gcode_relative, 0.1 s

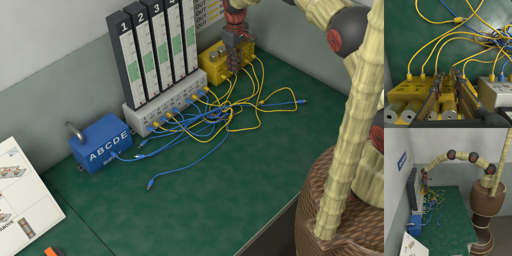R 798 28 79, -1 -1 -100, -43 90 0, 18. Base. Camera -396 584 1186, 64 -20 -74, -36 -93 -6

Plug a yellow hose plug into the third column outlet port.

G91 G1 X-6.0 Y-1.0 Z9.7 A0.0 B-0.2 C2.3 S31.7
